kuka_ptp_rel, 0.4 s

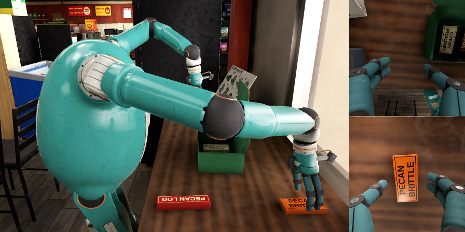R joints 66 64 -66 74 -100 72 -52, 552 -389 47, 13 -4 -99, -22 -97 1, 81, tips 0 -50 145, 12 49 147, -12 49 146. L joints 108 72 -103 120 -86 62 -39, 418 205 173, 15 -4 -99, -29 -96 0, 67, tips 0 43 146, 12 -41 147, -12 -41 147. Torso joints 487. Base. Camera 27 -973 527, 21 92 -32, 97 -23 -1

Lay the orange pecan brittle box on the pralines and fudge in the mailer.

R: PTP_REL {A1 -1.54, A2 -1.74, A3 -0.58, A4 -1.78, A5 -0.95, A6 -2.19, A7 -0.78}
R: GRIP(71.9)
R: SET_thumb({thumb_x 0.0, thumb_y 4.7, thumb_z 0.0})
R: SET_index({index_x 0.0, index_y -5.0, index_z 0.1})
R: SET_middle({middle_x 0.0, middle_y -5.2, middle_z 0.2})
L: GRIP(67.3)
